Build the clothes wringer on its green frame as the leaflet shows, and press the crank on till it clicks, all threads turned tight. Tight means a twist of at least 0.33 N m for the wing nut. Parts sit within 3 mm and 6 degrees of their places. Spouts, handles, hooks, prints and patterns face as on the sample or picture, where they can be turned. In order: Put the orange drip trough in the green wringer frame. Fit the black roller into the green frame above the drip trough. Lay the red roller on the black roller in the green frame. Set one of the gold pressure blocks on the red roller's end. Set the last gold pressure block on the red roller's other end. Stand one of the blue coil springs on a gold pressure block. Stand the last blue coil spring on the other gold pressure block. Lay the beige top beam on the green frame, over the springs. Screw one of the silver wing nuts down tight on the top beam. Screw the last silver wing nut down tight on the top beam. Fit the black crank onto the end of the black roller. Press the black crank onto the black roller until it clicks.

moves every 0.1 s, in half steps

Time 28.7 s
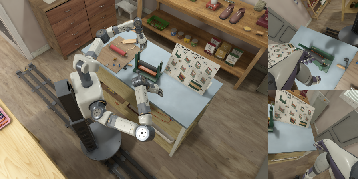C554 R527786445500600501598500521096t515488623i521606624m504606625r487607622l472604602e511763360 L504796585489597523449474582056t515489624i521418625m504418626r487417621l473415609e425769585

L433528566492424493500e393526533
L430544569492424493500
L427560572492424493500
L427562572493424491500
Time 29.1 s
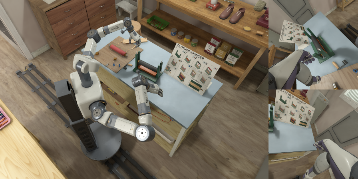C554 R527786445500600501598500521096t515488623i521606624m504606625r487607622l472604602e511764360 L491804598485598511414481547056t515489624i521418625m504418626r487417621l473415609e403775590

L425566572495424490500
L423566571497424490500
L424564569499426491500
L425566572502424490500
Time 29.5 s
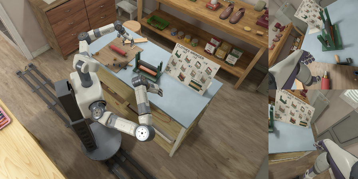C554 R527786445500600501598500521096t515488623i521606624m504606625r487607622l472604602e511764360 L476817611488599502401488499056t515489624i521418625m504418626r487417621l473415609e382782589

L425566572503424488500
L426566570504424489500
L427566566504426491500
L430568563504432491500
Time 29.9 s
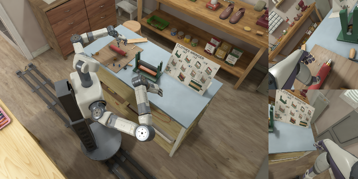C554 R527786445500600500598500521096t515488623i521606624m504606625r487607622l472604602e511764360 L462830624495600499413495451056t515489624i521418625m504418626r487417621l473415609e366785585

L440566554503440493500
L453560544502452494500
L472552528501470496500
L483542515501484496500
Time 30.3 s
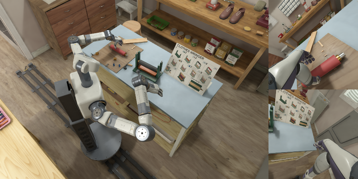C554 R527786445500600500598500521096t515488623i521606624m504606625r487607622l472604602e511764360 L453841633499600500434500425056t515489624i521418625m504418626r487417621l473415609e360785582

L494526504
L498510499500498500500
hold
hold
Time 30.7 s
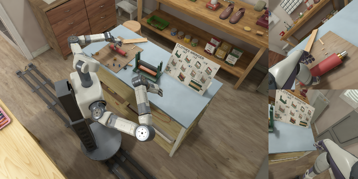C554 R527786445500600500598500521096t515488623i521606624m504606625r487607622l472604602e511764360 L452845634500600500436500423056t515489624i521418625m504418626r488417621l473415609e360785582

hold
L502514501
L502530501
L501542503
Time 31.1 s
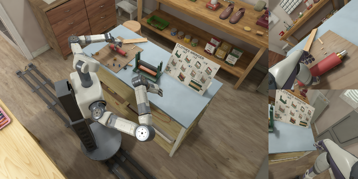C554 R527786445500600500598500521096t515488623i521606624m504606625r487607622l472604602e511764360 L452848634500600500436500423056t515489624i521418625m504418626r488417621l473415609e361785583

L501544503t500495500i500505500m500505500r500505500l500504500
L499542502
L500534500t500495500i500505500m500505500r500505500l500504500
L501522498t500496500i500505500m500506500r500505500l500504500
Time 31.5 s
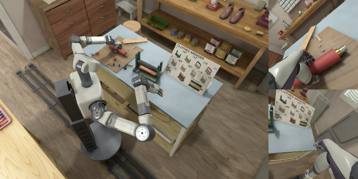C554 R527786445500600500598500521096t515488623i521606624m504606625r487607622l472604602e511764360 L452856634500600500436500423046t515484624i521423625m504423626r488422621l473420609e363785583

Lt500496500i500505500m500506500r500505500l500504500
Lt500496500i500505500m500506500r500505500l500504500
Lt500501500i500505500m500501500r500504500l500504500
Lt500495499i500503499m500503499r500507500l500507500
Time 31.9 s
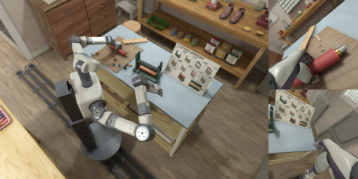C554 R527786445500600500598500521096t515488623i521606624m504606625r487607622l472604602e511764360 L452856634500600500436500423041t515483625i521428626m504427626r487427621l472425609e363785584

Lt501480496i500509498m501506498r500502500l500506500
Lt503466490i499515496m501509497r500503499
Lt504462488i499517496m501510497r500505499
Li499519495m500512497l500502500
Lt503464488m500512496r501505499
hold
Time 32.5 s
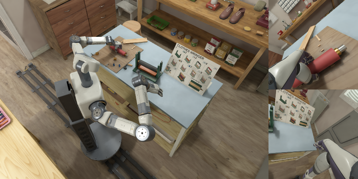C554 R527786445500600500598500521096t515488623i521606624m504606625r487607622l472604602e511764360 L452856634500600500435500424037t515480624i521428625m504428626r487427622l472429609e363785584

L497490501l501503500
L497476501
L503450497
L510422491
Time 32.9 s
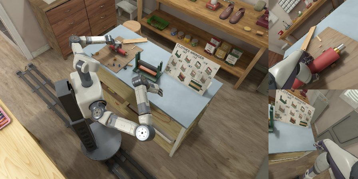C554 R527786445500600500598500521096t515488623i521606624m504606625r487607622l472604602e511764360 L452853634500600500436500423037t517480624i520428625m504429625r488428621l473430610e362785583

L518398481
L525388473500498500500
L535382466500498500500
L537386465t500464488m501511497r500504499
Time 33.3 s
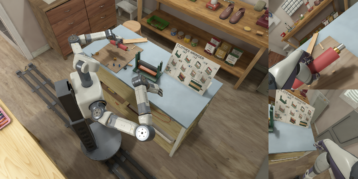C554 R527786445500600500598500521096t515488623i521606624m504606625r487607622l472604602e511764360 L457833630500600500436500423037t517480624i520428625m504429625r488428621l473430610e362784583

L540388464500498500500
L541390460
L547394456500498500500
L552400449e564484518
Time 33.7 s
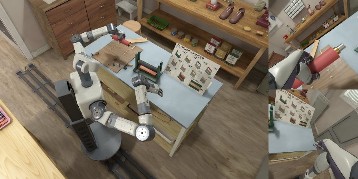C554 R527786445500600500598500521096t515488623i521606624m504606625r487607622l472604602e511764360 L465812622500600500437500422037t517480624i520428625m504429626r487428621l473430610e370783586

Re499496497 L561412442499498502500e572476519
L570426435499496502500t499464487e578468515
L578442427e585470514
L584458421e591472510
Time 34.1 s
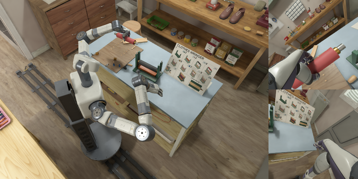C554 R527786445500600500598500521096t515488623i521606624m504606625r487607622l472604602e510763360 L478797611500600500439500421037t516480624i520428625m504429626r487428621l473430610e384778590

L588478418500498500500e590476505
L588494416e590478501
L588504416500498500500e592478495
L588508416500498500500
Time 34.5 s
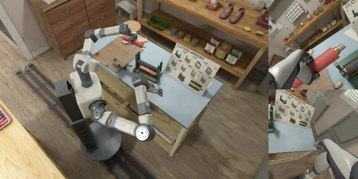C554 R527786445500600500598500521096t515488623i521606624m504606625r487607622l472604602e510763360 L495795595500600500440500420037t516480624i520428625m504429626r487428621l473430610e402774590

L588510416
L588510416501498498500
L588510416t498464488i500519495
L586512418500498500500e597486467
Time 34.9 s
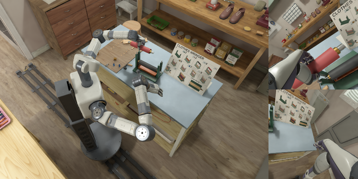C554 R527786445500600500598500521096t515488623i521606624m504606625r487607622l472604602e510763360 L512798579500600500441500419037t516480624i520428625m504429626r487428621l473430610e421772586

L582514422500498500500e592488463
L573518430e581494463
L558520445e562498468
L537522465
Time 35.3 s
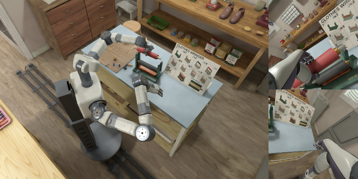C554 R527786445500600500598500521096t515488623i521606624m504606625r487607622l472604602e510763360 L527802565499600500442500419037t515480624i521428625m504428626r487428621l473430610e437770579

L517518483
hold
hold
hold
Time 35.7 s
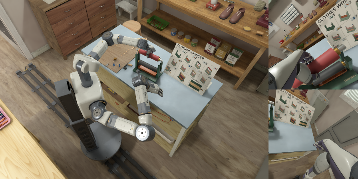C554 R527786445500600500598500521096t515488623i521606624m504606625r487607622l472604602e510763360 L529805563500600500442500419037t515480624i521428625m504428626r487428621l472430610e440771578

L500498500500498500500
hold
hold
L498508499500502500500
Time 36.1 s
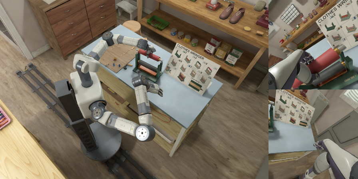C554 R527786445500600500598500521096t515488623i521606624m504606625r487607622l472604602e510763360 L529805563500600500443500418037t515480624i521428625m504428626r487428621l472430610e440771578

L499522497500504500500
L499532497
L499534497502502501500
L500532500502502501500
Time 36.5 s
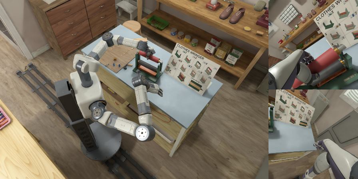C554 R527786445500600500598500521096t515488623i521606624m504606625r487607622l472604602e510763360 L529810563500600501441500419037t515480624i521428625m504428626r487428621l472430610e439774579

L498532499
L498532499
L498538499
L500546500
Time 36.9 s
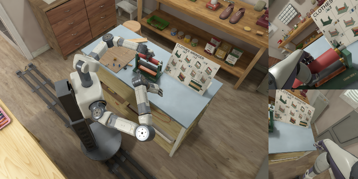C554 R527786445500600500598500521096t515488623i521606624m504606625r487607622l472604602e510763360 L529818563500600501440501420037t515480624i521428625m504428626r487428621l473430610e439777579

L500554500e499516502
L500550500
L500536500
L498526499
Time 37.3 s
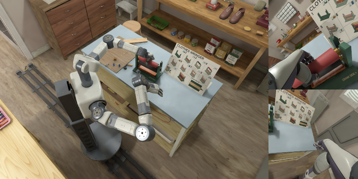C554 R527786445500600500598500521096t515488623i521606624m504606625r487607622l472604602e510763360 L529827563499600501440501420037t515480624i521429625m504429626r487428621l473430610e439781580

L498520499
L500508500
hold
hold
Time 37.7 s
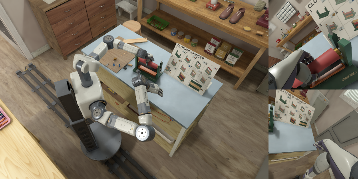C554 R527786445500600500598500521096t515488623i521606624m504606625r487607622l472604602e510763360 L529830563500600501440501420037t515480624i521429625m504429626r487428621l473430610e439782580

hold
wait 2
Lt499481495i500509498m500506498r500502500l500501500
Lt499500500i500501500m500501500r500501500l500500501
Lt500502500i500498500m500498500r500498500l500498500
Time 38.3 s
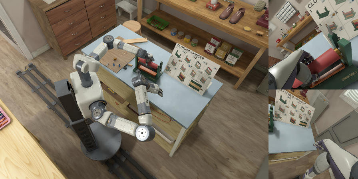C554 R527786445500600500598500521096t515488623i521606624m504606625r487607622l472604602e510763360 L529830563499600501440501420039t515482624i521428625m504428626r487427622l472429610e439782580

Lt500503500i500496500m500496500r500496500l500496500
Lt500508500i500489500m500489500r500489500l500487499
L500496500t500509500i500489500l501489499
L500486500t500505500i500494500r500495500l500491499
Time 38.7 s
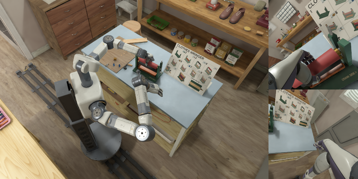C554 R527786445500600500598500521096t515488623i521606624m504606625r487607622l472604602e510763360 L529830563500600501440501420056t515489625i521418625m504419626r487418622l472419610e439782580

L497470501t500500499m500499499
L485448505500498500500t500498500i500501500
L466430515500494500500t500493500i500505500m500506500r500505500l500506500
L440420528500490500500m500505500l500506500
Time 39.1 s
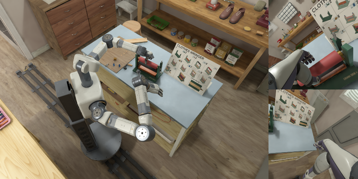C554 R527786445500600500598500521096t515488623i521606624m504606625r487607622l472604602e510763360 L526821564500600501442501419055t515488624i521418625m504419625r487418622l472417609e437779581

L416418540500486500500i500505500m500505500r500505500l500506500e431466529
L398424548499484502500t500496500i500505500m500504500r500504500l500503500e415468531
L390430550499484502500t500499500i500501500m500501500
L385448554499482502500t500490499i500505500m500503500r500502500
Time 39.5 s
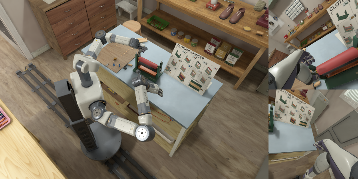C554 R527786445500600500598500521096t515488623i521606624m504606625r487607622l472604602e510763360 L508806572500600501450501413043t515482624i521424625m504425625r487424622l472423609e422773586

L381466557500482500500t500498500i500502500m500501500
L376490559500480500500t501489498i500507499m500504499
L374506558500482500500t500503500i500499500m500501500
L377524557499482502500i500499500m500499500
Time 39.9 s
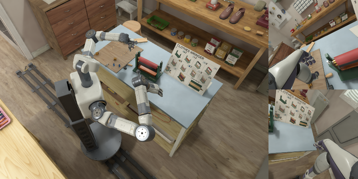C554 R527786445500600501598500521096t515488623i521606624m504606625r487607622l472604602e510763360 L485802583500600501461501408032t516475623i521429625m504427625r487425622l472423609e400776590

L380536554499482502500
L385544554499482502500m500499500
L382548555500482500500
L382550555500484500500
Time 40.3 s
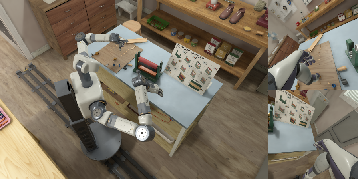C554 R527786445500600501598500521096t515488623i521606624m504606625r487607622l472604602e510763360 L462810594500600501472500404039t515480624i521426625m504426625r487425622l472423609e375782588

L383550553500484500500
L383550553499484502500e382526445
L385550554500482500500e388524439
L384550556500482500500e395526433
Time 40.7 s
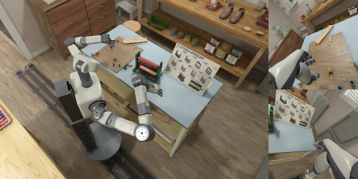C554 R527786445500600501598500521096t515488623i521606624m504606625r487607622l472604602e510763360 L439820604500600500483500401039t515480624i521426625m504426625r487425622l472423609e352787578

L382550555500482500500e404520428
L382550555500482500500e413520425
L385550554500484500500
L390552550500484500500
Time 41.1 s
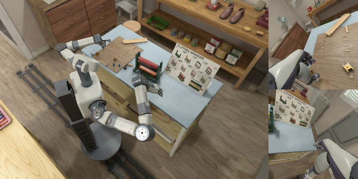C554 R527786445500600500598500521096t515488623i521606624m504606625r487607622l472604602e511763360 L416830615500600500495500400039t515480624i521426625m504426625r487425622l472423609e335791564

L398552546500486500500
L414550539500488500500
L432548531500490500500
L458542520502492501500e489510483
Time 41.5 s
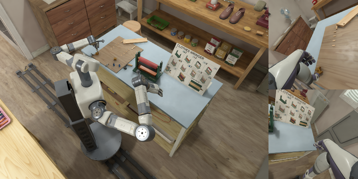C554 R527786445500600500598500521096t515488623i521606624m504606625r487607622l472604602e510763360 L400838622500600499502499400039t515480624i521426625m504426625r487425622l472423609e328791554

L479534511
L494522504
hold
hold
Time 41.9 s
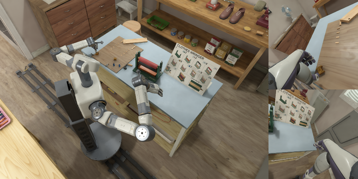C554 R527786445500600500598500521096t515488623i521606624m504606625r487607622l472604602e510763360 L396844624500600500505500400039t515480624i521426625m504426625r487425622l472423609e327793553

hold
L500514500
L500528500500502500500
L500540500
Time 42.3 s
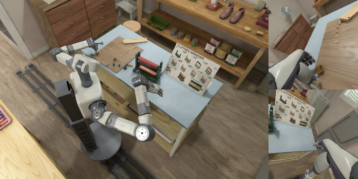C554 R527786445500600500598500521096t515488623i521606624m504606625r487607622l472604602e510763360 L396848624500600500504500400039t515480624i521426625m504426625r487425622l472423609e327793553

L500544500t500496500i500504500m500505500r500505500l500506500
L500542500
L500534500t500496500i500505500m500505500r500505500l500505500
L500520500t500497500i500505500m500505500r500505500l500505500e502510501
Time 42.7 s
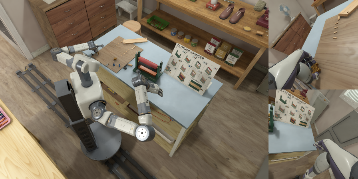C554 R527786445500600500598500521096t515488623i521606624m504606625r487607622l472604602e510763360 L396855624500600500504500400030t515476624i521431625m504431625r487430622l472429609e327793554

L500508500t500497500m500505500r500505500l500505500
Li500505500m500505500r500505500l500505500
Lt500501500i500505500m500505500r500505500l500505500
Lt500499500i500501500m500501500r500505500l500504500
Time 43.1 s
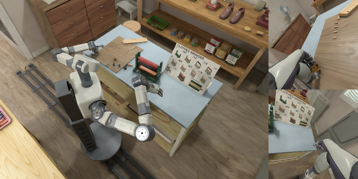C554 R527786445500600500598500521096t515488623i521606624m504606625r487607622l472604602e510763360 L396856624500600500504500400026t515477624i521436626m504436626r487437622l472436609e328794554

Lt500492498i500502499
Lt501484497i500504499m500501499
Lt501482495i500507497m500504498
Lt501485496i500508497
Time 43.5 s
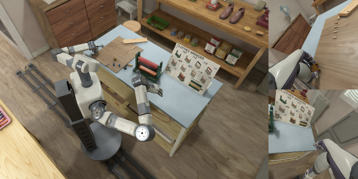C554 R527786445500600500598500521096t515488623i521606624m504606625r487607622l472604602e510763360 L396856624500600500504500400024t515473624i521434626m504434626r487440622l472437609e328794554

Lt501485496i500511497m500508497r500502500l501502500
L500498500
L500486500
L503468499500502500500m501507498
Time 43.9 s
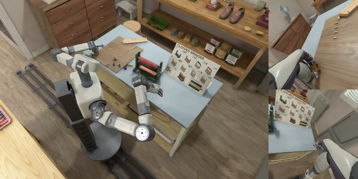C554 R527786445500600500598500521096t515488623i521606624m504606625r487607622l472604602e510763360 L396854624500600500504500400023t515473624i521435625m504435625r487441622l473439609e327794554

L516444493500510500500
L536428486500522500500
L569424471500540500500e509490514
L597430461500558500500e517494524
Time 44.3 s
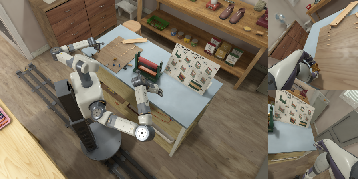C554 R527786445500600500598500521096t515488623i521606624m504606625r487607622l472604602e510763360 L405841620500600500486500401023t515473624i522435625m504435626r487441622l473439609e328791554

L617436453500570500500e529494537
L622440451500572500500e538490547
L620444450498572499500e544496552
L623444449498574499500
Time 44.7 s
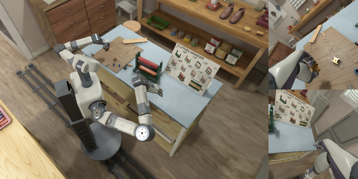C554 R527786445500600500598500521096t515488623i521606624m504606625r487607622l472604602e510763360 L428830611500600500441500419023t515473624i522435625m504435626r487441622l473439609e334790563

L620444450500574500500
L623446449500574500500
L622444451500572500500
L622444451499572497500
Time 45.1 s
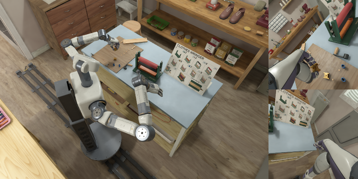C554 R527786445500600500598500521096t515488623i521606624m504606625r487607622l472604602e510763360 L452819601499600500410499457023t515473624i522435625m504435626r487441622l473439609e348787575

L622444451499574497500
L620444450501572498500
L620444450500572500500
L623444449500572500500
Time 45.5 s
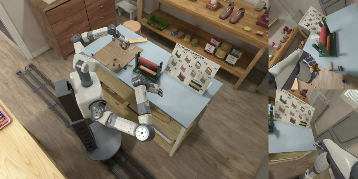C554 R527786445500600500598500521096t515488623i521606624m504606625r487607622l472604602e510763360 L475808592499600500400499504023t515473624i522435625m504435626r487441622l473439609e370783586

L620448452500572500500
L614452455501568498500e642464517
L600462459501560498500
L580472465501548498500
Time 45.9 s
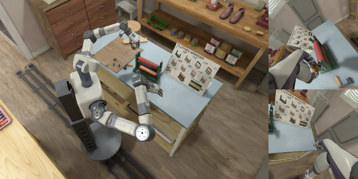C554 R527786445500600500598500521096t515488623i521606624m504606625r487607622l472604602e510763360 L495801584500600500409500542023t515473624i522435625m504435626r487441622l473439609e397777590

L555492474500536500500t502484496i499510497
L536506486500522500500
L515512495500510500500
hold
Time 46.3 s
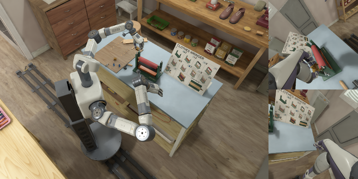C554 R527786445500600500598500521096t515488623i521606624m504606625r487607622l472604602e510763360 L503801581499600500418500558023t516473624i521435625m504435626r487441622l473439609e408775590

hold
L500498500
hold
hold
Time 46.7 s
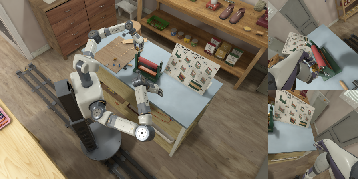C554 R527786445500600500598500521096t515488623i521606624m504606625r487607622l472604602e510763360 L503801581500600500418500558023t516473624i521435625m504435626r487441622l473439609e408775590

L500512500500502500500
L500524500501504498500
L500534500501504498500
L502536501501504498500
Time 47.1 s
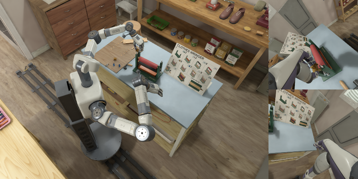C554 R527786445500600500598500521096t515488623i521606624m504606625r487607622l472604602e510763360 L503805581501600500420500560023t516473624i521435625m504435626r487441622l473439609e407777590

L502532501
L501528498
L501524498
L500526500
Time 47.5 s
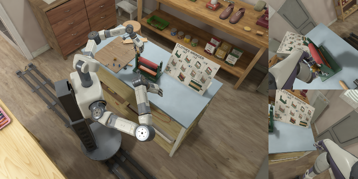C554 R527786445500600500598500521096t515488623i521606624m504606625r487607622l472604602e510763360 L503811580501600500420500560023t516473624i521435625m504435626r487441622l473439609e407779590

L500532500
L500540500
L500542500
L500536500r500502499
